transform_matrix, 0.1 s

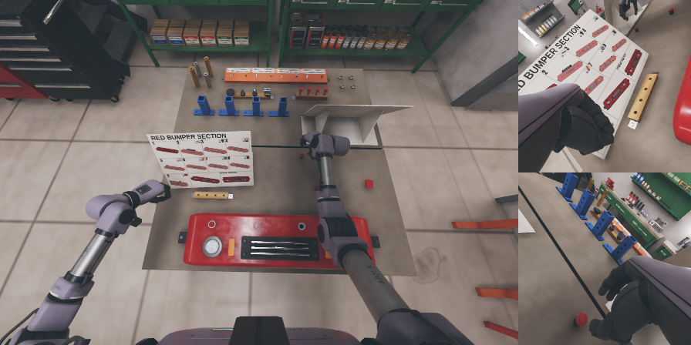R 641 -233 103, 3 1 -100, 92 40 3, 38, tips 15 20 124, 23 73 126, 5 73 125, -11 40 66, -27 38 59. L 390 390 142, 2 -1 -100, -82 58 -3, 0, tips 15 -42 124, 21 -52 125, 5 -52 125, -12 -41 60, -27 -39 55. Base. Head 0 69. Camera 216 0 875, 36 0 -93, 0 -100 0
right matrix: -0.400 0.916 0.025 0.641 0.917 0.400 0.009 -0.233 -0.002 0.027 -1.000 0.103; gripper: 0.038; thumb: 0.015 0.020 0.124; index: 0.023 0.073 0.126; middle: 0.005 0.073 0.125; ring: -0.011 0.040 0.066; little: -0.027 0.038 0.059
left matrix: -0.577 -0.817 0.024 0.390 -0.817 0.577 -0.012 0.390 -0.004 -0.026 -1.000 0.142; gripper: 0.000; thumb: 0.015 -0.042 0.124; index: 0.021 -0.052 0.125; middle: 0.005 -0.052 0.125; ring: -0.012 -0.041 0.060; little: -0.027 -0.039 0.055
base: 0.000 0.000 0.000
head: -0.001 1.201

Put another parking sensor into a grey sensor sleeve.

right matrix: -0.400 0.916 0.025 0.642 0.917 0.400 0.009 -0.233 -0.002 0.027 -1.000 0.095; gripper: 0.037; little: -0.027 0.038 0.060
left thumb: 0.015 -0.045 0.123; index: 0.021 -0.049 0.124; ring: -0.011 -0.041 0.060
